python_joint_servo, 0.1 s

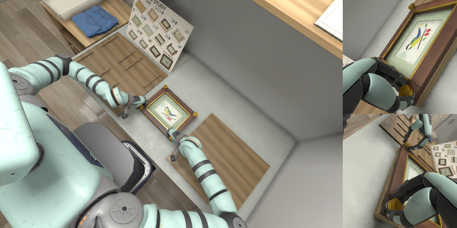R joints 52 68 -80 118 80 -35 -3, 363 -160 54, 0 0 -100, 30 95 0, 17, tips 12 25 104, 21 54 106, 5 54 105. L joints 40 42 -67 124 42 -93 96, 371 76 55, 0 0 -100, -95 30 0, 17, tips 13 -24 105, 20 -55 105, 5 -54 105. Torso joints 300. Base. Camera 183 -228 871, 31 18 -93, 68 -73 8
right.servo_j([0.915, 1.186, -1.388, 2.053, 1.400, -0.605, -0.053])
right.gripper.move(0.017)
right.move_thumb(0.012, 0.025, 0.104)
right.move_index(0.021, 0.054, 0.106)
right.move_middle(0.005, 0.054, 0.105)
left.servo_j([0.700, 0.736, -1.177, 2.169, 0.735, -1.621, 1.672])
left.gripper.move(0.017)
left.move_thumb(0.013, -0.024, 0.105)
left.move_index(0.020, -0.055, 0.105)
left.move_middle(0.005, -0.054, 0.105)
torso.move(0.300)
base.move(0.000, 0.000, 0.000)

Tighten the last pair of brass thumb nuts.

right.servo_j([0.835, 1.186, -1.314, 2.106, 1.163, -0.669, 0.298])
right.gripper.move(0.002)
right.move_thumb(0.014, 0.039, 0.099)
right.move_index(0.019, 0.043, 0.103)
right.move_middle(0.005, 0.046, 0.102)
left.servo_j([0.742, 0.798, -1.211, 2.166, 0.738, -1.432, 1.483])
left.gripper.move(0.003)
left.move_thumb(0.015, -0.036, 0.101)
left.move_index(0.019, -0.048, 0.103)
left.move_middle(0.005, -0.049, 0.104)
